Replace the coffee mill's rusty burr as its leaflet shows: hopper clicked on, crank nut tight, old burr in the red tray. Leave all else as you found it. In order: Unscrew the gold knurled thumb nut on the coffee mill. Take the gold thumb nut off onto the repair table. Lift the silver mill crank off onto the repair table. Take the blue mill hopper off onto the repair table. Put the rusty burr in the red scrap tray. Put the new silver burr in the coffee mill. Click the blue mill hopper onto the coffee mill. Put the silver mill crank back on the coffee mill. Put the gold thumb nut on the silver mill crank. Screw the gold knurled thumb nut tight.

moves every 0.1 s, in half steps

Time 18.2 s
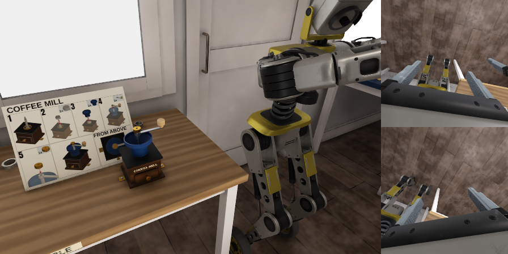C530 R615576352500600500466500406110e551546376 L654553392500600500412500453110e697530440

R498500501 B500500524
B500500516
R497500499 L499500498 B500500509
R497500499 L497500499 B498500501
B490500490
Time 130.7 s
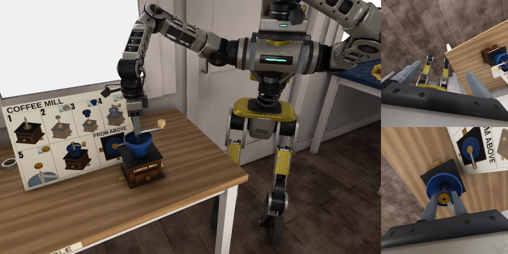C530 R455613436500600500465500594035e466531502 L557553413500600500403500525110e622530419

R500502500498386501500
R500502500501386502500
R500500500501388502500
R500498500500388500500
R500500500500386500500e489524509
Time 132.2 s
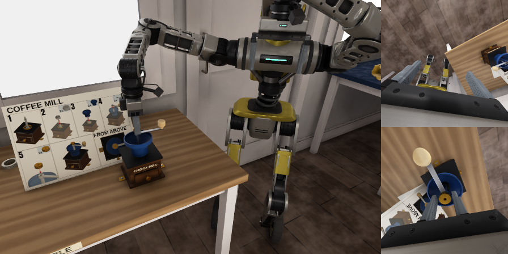C530 R455613436500600499535500406035e460543506 L557553413500600500403500525110e622530419

R500500500500434500500
R500500500502474499500
R500500500
hold
R501500502500510500465
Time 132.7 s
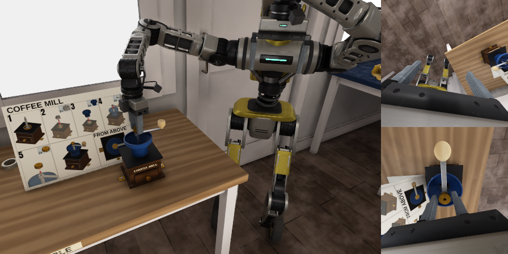C530 R455613436500600500561500421035e460543506 L557553413500600500403500525110e622530419

R500500500500548500500
R498500501500588500500
R498500501500608500500e500500500
R498500501500614500500
R498500501500614500500
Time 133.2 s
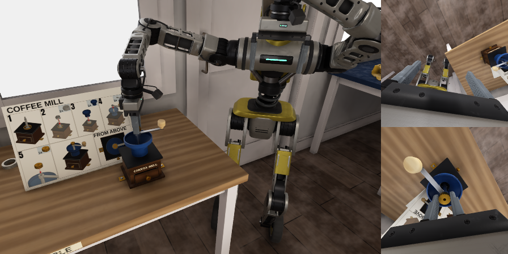C530 R455613435500600500491500400027e461542506 L557553413500600500403500525110e622530419

R498502501500614500500
R499502503500614500500
R499502503500614500500
R499502503500612500500
R499502503500612500500e503492498
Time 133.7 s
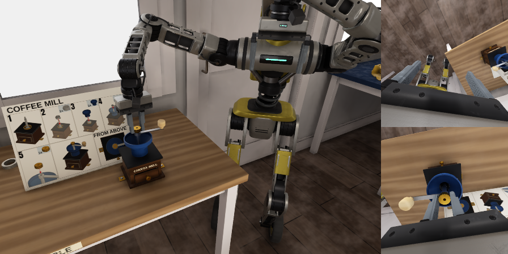C530 R455613435500600500410500457027e462538505 L557553413500600500403500525110e622530419

R499502503500614500500
R499502503500614500500
R500502504500612500500
R500502504500612500500
R502502503502614499500
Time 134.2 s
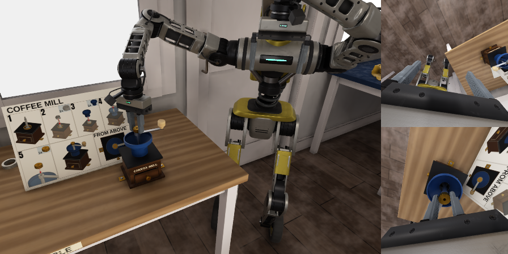C530 R455613435499600499417500556027e464535504 L557553413500600500403500525110e622530419

R502502503502614499500e508484493
R502502503501614497500
R502502503499614498500
R502502503499614498500
R501502502499612498500
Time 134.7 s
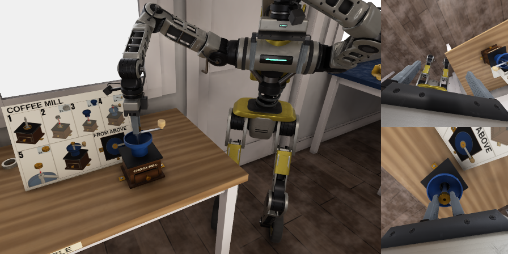C530 R454613436499600500507501600027e467529501 L557553413500600500403500525110e622530419

R501502502499612498500
R501502502499614498500
R501502502499614498500
R501502502500612500500
R501502502500612500500
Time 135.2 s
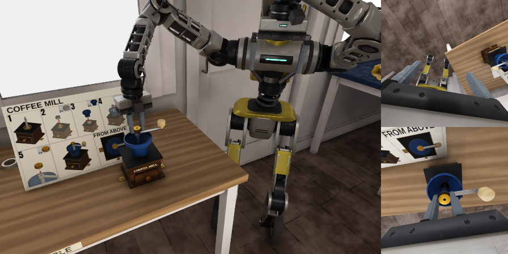C530 R455613436500600499590501545027e472522496 L557553413500600500403500525110e622530419

R501502502500606500500e522478478
R500502500500568500500
hold
hold
hold
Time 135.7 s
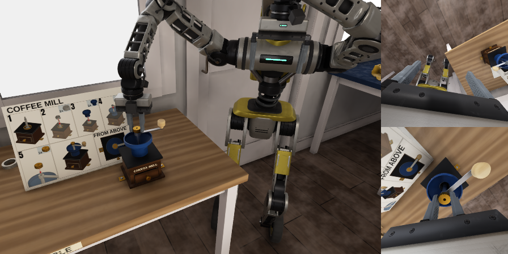C530 R455613436499600500600501495027e475519493 L557553413500600500403500525110e622530419

R500502500500454500510
R500502500502408499508
R500500500500388500500
R500498500500386500500
R500498500500386500500
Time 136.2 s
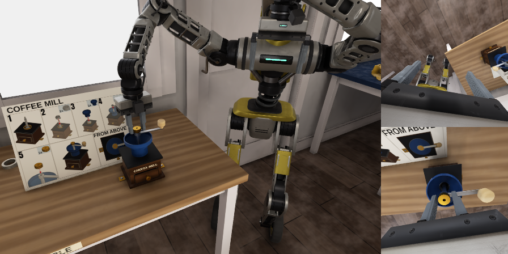C530 R455613436500600500577500564035e470524497 L557553413500600500403500525110e622530419

R499500498500388500500
R499502498500388500500
R500500500501388502500
R500500500499388503500
R500500500500388500500
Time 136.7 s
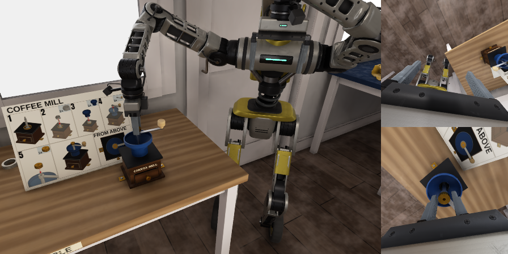C530 R455613436499600500484500599035e466530501 L557553413500600500403500525110e622530419

R500502500500388500500e485528514
R500500500500388500500
R500500500500388500500
R500500500500388500500
R500500500500388500500
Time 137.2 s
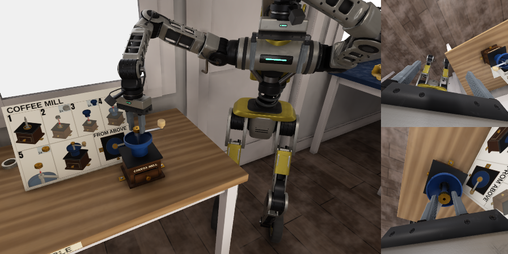C530 R455613436500600500407500537035e463536504 L557553413500600500403500525110e622530419

R500500500500388500500
R500500500500388500500
R500500500500388500500
R500500500500388500500e494518506
R500500500500388500500
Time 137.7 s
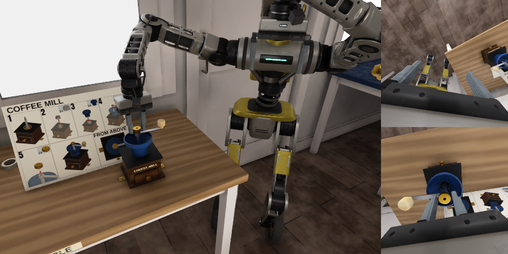C530 R455613436500600500420500439035e461540505 L557553413500600500403500525110e622530419

R500502500500388500500
R500500500500388500500
R500500500500388500500
R500500500501388502500
R500500500501388502500
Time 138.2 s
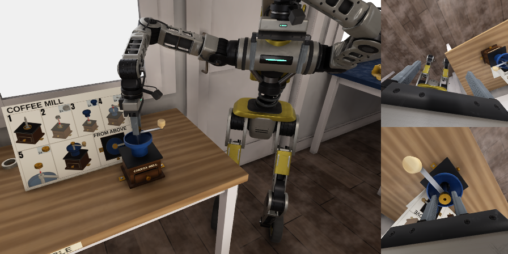C530 R455614436500600500511500401035e461542506 L557553413500600500403500525110e622530419

R500500500500396500500e495514503
R500500500500434500500
R500500500500474500500
hold
R500500500
